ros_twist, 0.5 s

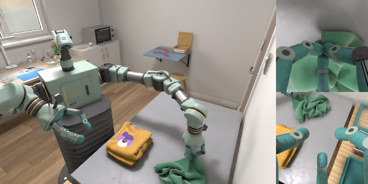R 467 -130 1091, 64 53 -56, 33 -85 -42, 45, tips 0 -31 147, 26 15 147, -26 16 147. L 667 274 837, 7 1 -100, 87 48 7, 2, tips 0 9 143, 7 -2 141, -10 -3 142. Base. Camera 907 -240 1483, -67 55 -50, 65 76 -2

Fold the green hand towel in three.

right_twist: {linear: {x: 0.000, y: 0.000, z: 0.000}, angular: {x: 0.00, y: 0.00, z: 0.00}}
right_gripper: {position: 0.045}
right_thumb: {thumb_x: 0.000, thumb_y: 0.000, thumb_z: 0.000}
right_index: {index_x: 0.000, index_y: 0.000, index_z: 0.000}
right_middle: {middle_x: 0.000, middle_y: 0.000, middle_z: 0.000}
left_twist: {linear: {x: -0.002, y: -0.003, z: 0.018}, angular: {x: 0.01, y: 0.00, z: -0.01}}
left_gripper: {position: 0.011}
left_thumb: {thumb_x: 0.000, thumb_y: 0.000, thumb_z: 0.000}
left_index: {index_x: -0.003, index_y: 0.002, index_z: -0.001}
left_middle: {middle_x: 0.000, middle_y: 0.000, middle_z: 0.000}
cmd_vel: {linear: {x: 0.000, y: 0.000}, angular: {z: 0.000}}
